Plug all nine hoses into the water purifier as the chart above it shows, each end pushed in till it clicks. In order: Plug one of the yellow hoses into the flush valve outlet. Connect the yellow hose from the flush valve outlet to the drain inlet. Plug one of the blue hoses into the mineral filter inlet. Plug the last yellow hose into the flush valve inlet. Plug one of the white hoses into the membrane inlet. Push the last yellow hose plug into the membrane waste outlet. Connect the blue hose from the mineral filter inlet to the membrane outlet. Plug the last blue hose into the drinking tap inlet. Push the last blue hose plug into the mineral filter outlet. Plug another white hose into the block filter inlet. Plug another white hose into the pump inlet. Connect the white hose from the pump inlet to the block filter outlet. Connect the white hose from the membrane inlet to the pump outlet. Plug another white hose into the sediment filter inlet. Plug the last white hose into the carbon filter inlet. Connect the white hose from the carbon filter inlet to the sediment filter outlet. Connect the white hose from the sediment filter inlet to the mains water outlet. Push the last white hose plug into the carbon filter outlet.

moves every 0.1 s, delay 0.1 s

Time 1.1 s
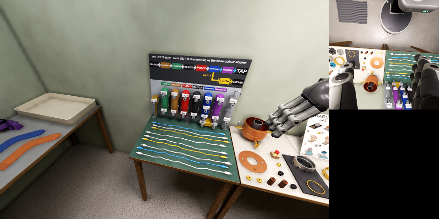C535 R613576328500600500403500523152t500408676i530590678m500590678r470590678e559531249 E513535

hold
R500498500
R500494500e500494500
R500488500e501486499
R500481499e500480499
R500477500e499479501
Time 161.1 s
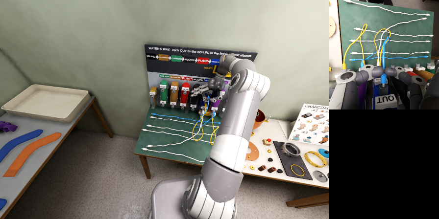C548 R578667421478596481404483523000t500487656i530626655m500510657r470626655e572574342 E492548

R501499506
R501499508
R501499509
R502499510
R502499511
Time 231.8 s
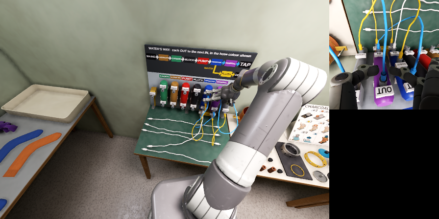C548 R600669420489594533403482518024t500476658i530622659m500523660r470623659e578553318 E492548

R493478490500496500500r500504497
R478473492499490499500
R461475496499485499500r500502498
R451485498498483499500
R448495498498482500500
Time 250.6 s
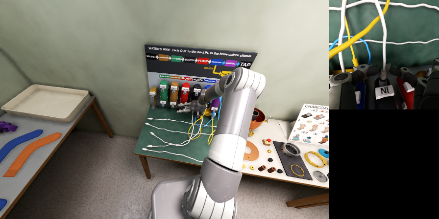C548 R557711428484595528404479518025t500475658i530625657m500523660r470625657e568573343 E492548

R500501498502500499500t500502500
Rt500503500
hold
hold
Rt500504500m500496501
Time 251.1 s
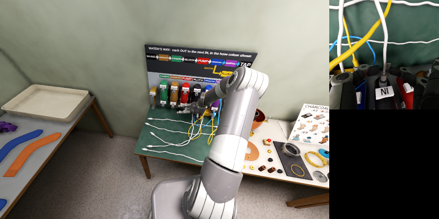C548 R557712427486593534404479517021t500476658i530625657m500521660r470625657e569571341 E492548

Rt500504500
Rt500504500m500495500
Rt500504500m500494500
Rt500504500
Rt500504500
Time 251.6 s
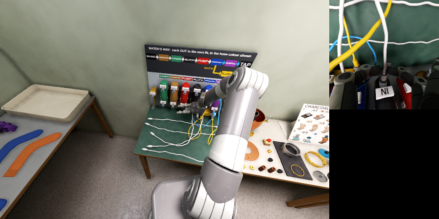C548 R557712427486593534404479517010t500481658i530625657m500515660r470625657e569572341 E492548

Rt500499499m500499499
Rt500504497i500497502m500492496r500498502
Rt500506496i500493506m500489494r500493506
Rt500505497i500493506r500490508
R500499501i500492506m500493497r500491507
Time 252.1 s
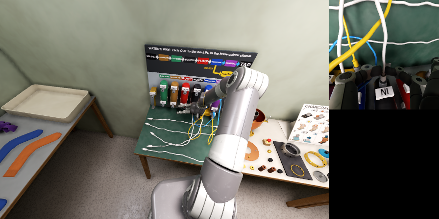C548 R557712427486593534404479517003t500484657i530622660m500510659r470623659e569572341 E492548

R501498503t500504499i500492506r500492506
R501497505i500492506m500494498r500492505
R502497508501500500500i500492505r500492505
R503496511i500492505r500492505
R503496515i500492505m500494498r500492505
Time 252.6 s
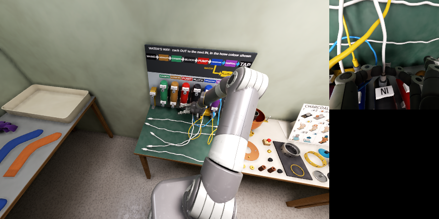C548 R557712428486593534404479518003t500484657i530608670m500510659r470608670e569572342 E492548

R504495518t500503499i500492504m500495498r500492505
R505494521i500495503r500495502
R505493523t500502499i500498500m500496498r500499500
Ri500501499r500501499
R505493520t500504499m500495498
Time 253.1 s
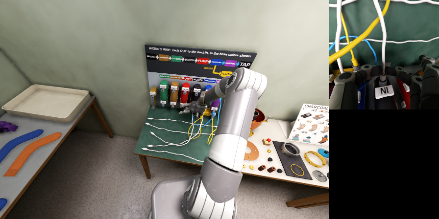C548 R558712431486593534404479518008t500482658i530600674m500513661r470601674e569573343 E492548

R501498504t500508497i500501500m500489495r500499500
R499500494t500509496i500498501m500486493r500498501
R498501491i500496502r500497502
R498502490i500495502m500487493r500496502
R498502490t500508496m500488493
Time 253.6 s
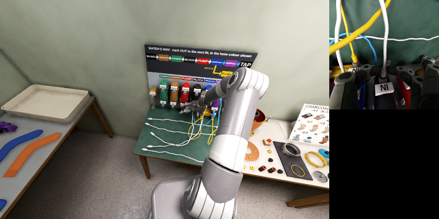C548 R558711429486593535403479516009t500482659i530598675m500514662r470599674e569572341 E492548

Rt500507497i500497501r500496502
Rm500488494
Rt500506497m500491495
R500500499
hold
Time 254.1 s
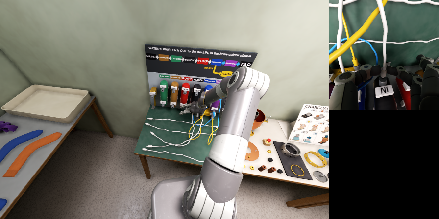C548 R557712428486593535404479517009t500482659i530595676m500514662r470598675e570572341 E492548

Rm500490495
Rm500489494
R501499501
R501499503
R501498506t500507496m500488494
R502498509t500508496m500487493
R502498510m500486492
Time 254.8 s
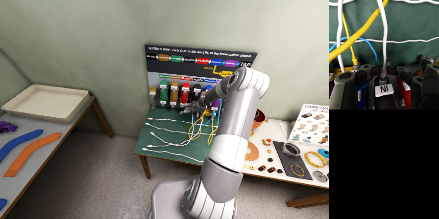C548 R558711429486593535404479517009t500482659i530595676m500514662r470598675e569572341 E492548

R503497512t500509496m500485492
R503496514t500509495r500497501
R504495517t500510495m500484491
hold
R503496514
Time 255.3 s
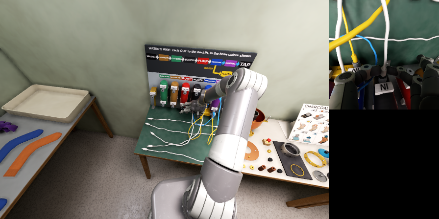C548 R558711432485593533403479515008t500482658i530595676m500514661r470597675e570574343 E492548

R500498503m500483491
R499500494
R498502490
R498502489
Rt500509496m500485492
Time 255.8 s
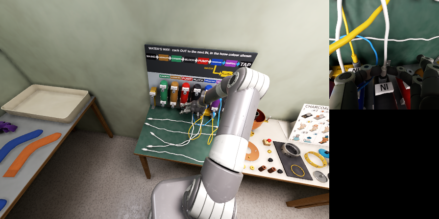C548 R558711429486593535403479516008t500482658i530595676m500514662r470597675e570572341 E492548

R500501498
Rt500507496m500487493
Rt500506497m500488494
Rt500507497
Rt500506497m500489494
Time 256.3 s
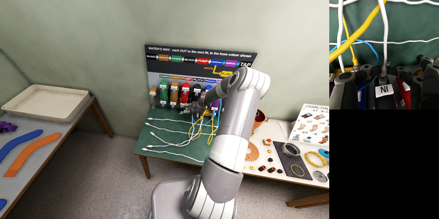C548 R557711428486593535404479517009t500482658i530595676m500514662r470597675e570571341 E492548

R500500499t500508496i500502500m500487493r500499500
R499500496t500512494i500504498m500480488r500502499
R499500493t500516491i500503499m500474483r500501500
R498500491t500515491i500499500m500476484r500498501
R498499492t500511494i500496502m500481489r500495502
R499499495r500496502
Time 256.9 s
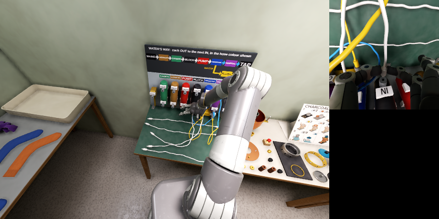C548 R557711425486593535404479517008t500483658i530598675m500514661r470598675e570570340 E492548

hold
hold
hold
Ri500515492r500515492
Ri500519489r500519489
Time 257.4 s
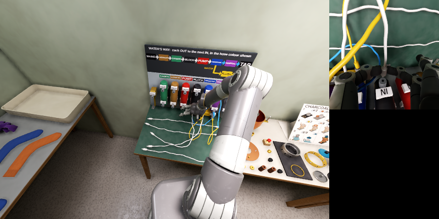C548 R557711424486593534404479517008t500483658i530594676m500514662r470595676e570569339 E492548

Ri500519489r500519489
Ri500518487r500518487
Ri500514489r500515488
Ri500510491
hold
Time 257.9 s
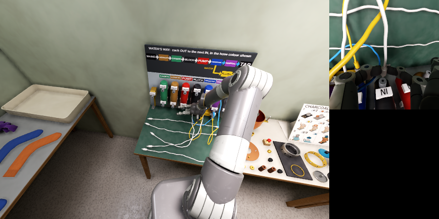C548 R557711424486593534404479517008t500483658i530623659m500514662r470624658e570569339 E492548

hold
hold
R502497503500498498500
R503495506500496497500
R503496508500497497500
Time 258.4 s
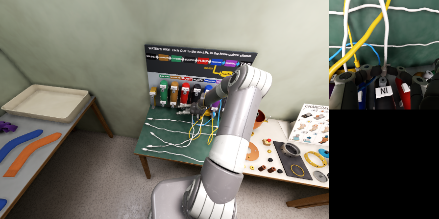C548 R557711424487593534403480516008t500483658i530626655m500514662r470626655e569569339 E492548

R502499506
R501501505
R500502504
R500501503
R500500503
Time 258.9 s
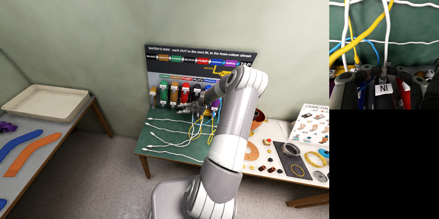C548 R558711428488593534402483514008t500483658i530626655m500514662r470626655e567570341 E492548

R501500503
R501500502
hold
hold
R500499501
R500499502
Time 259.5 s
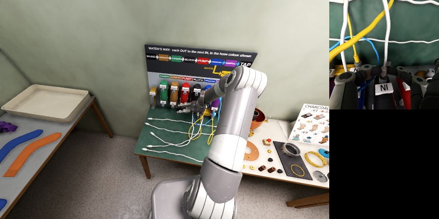C548 R558711429488593534402483514008t500483658i530626655m500514662r470626655e567571341 E492548

R500499503
R501499505
R502498506
R502498506
hold
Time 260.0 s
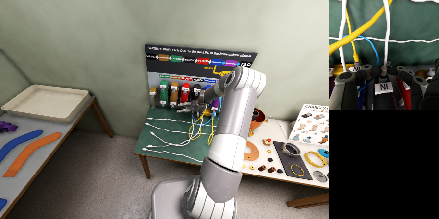C548 R558710430488593534403483514008t500483658i530626655m500514662r470626655e567572342 E492548

hold
hold
R501499502t500498500i500499502m500502498r500498501
R500500500t500493500m500508498
R499502497500501500500t500492500m500509498r500499501
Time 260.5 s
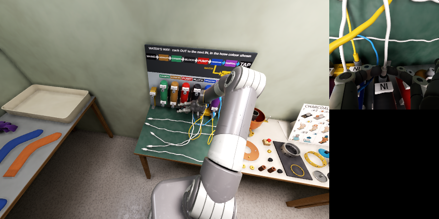C548 R558710430488593534402483514009t500482658i530626655m500515662r470626656e567571342 E492548

R498503494500502500500t500493499m500508498
R498504493499502500500m500502500
R498504493499502501500t500499500m500499501
R499503496t500502501m500497501
R500501498500501500500
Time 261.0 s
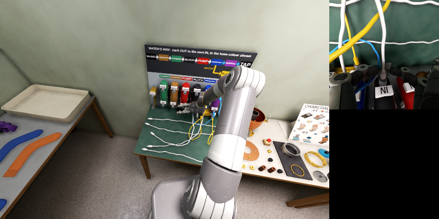C548 R558712427489593534403482517025t500474657i530625657m500523660r470625657e567571342 E492548

Rt500502500m500499500
hold
hold
Rt500503500m500496500
Rt500504500m500495500
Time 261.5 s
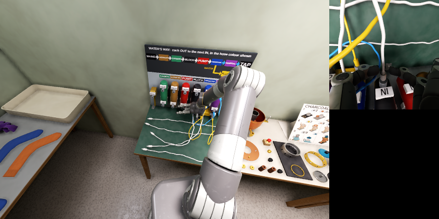C548 R557712427489593534403482518021t500476658i530625657m500521660r470625657e566571342 E492548

Rt500504500m500495500
Rt500504500m500495500
Rt500504500m500495500
Rt500504500
Rt500502498m500495498r500499501
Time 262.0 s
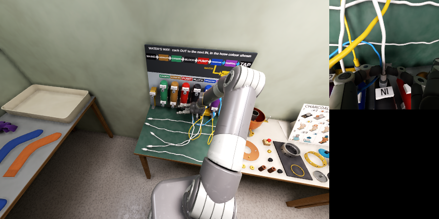C548 R557712427489593534403482518010t500481658i530625657m500514660r470625657e566571342 E492548

Rt500507495i500496504m500487493r500493506
Rt500510494i500492506m500483490
R500499501t500509495i500491507m500485492r500492506
Rt500508497i500490508m500488494r500492506
R501498505t500506498i500495504r500492506
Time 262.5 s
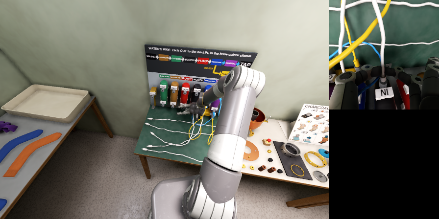C548 R557712427489594534403482518000t500486656i530615665m500506657r470618663e566571342 E492548

R502497507t500505498i500497502m500493497r500492505
R502497510t500504499m500494498r500492505
R503496514t500503499m500496499r500492505
R504496517t500502500i500498501m500497500r500492505
R504495520t500501500m500499500r500492504
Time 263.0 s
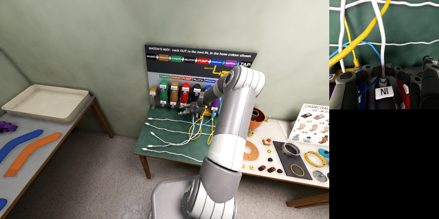C548 R557712428489594533403482518000t500486656i530608670m500507657r470606671e566571343 E492548

R505494523t500501501i500500499m500499501r500497501
R506494526t500501501m500500501r500503498
Rr500506496
R502496511t500503499i500504498m500496498r500509495
R500498503i500506496r500511494
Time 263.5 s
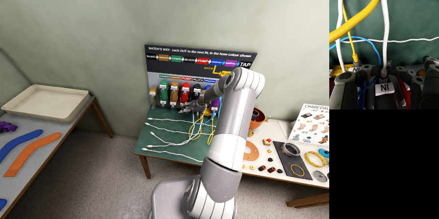C548 R558711432488593534403482515007t500483659i530607670m500513662r470602673e567573343 E492548

R498499494i500506496r500513493
R497500491
R497501490
R499501494r500504496
Ri500502499r500504496
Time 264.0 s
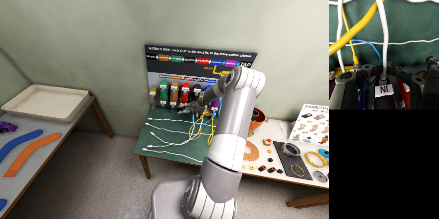C548 R558712428489593534403482517003t500484658i530614665m500510660r470615665e567571342 E492548

Ri500503498
R500499500i500503498r500506495
Ri500502498
Ri500502498r500507494
Ri500502498
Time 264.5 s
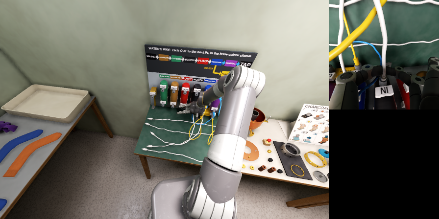C548 R558712428489593534403482518001t500485658i530618663m500509660r470616664e566571342 E492548

R500499501i500503498
R501498502r500505495
R501498506i500501499
R502497509i500502499
R502498510r500506495
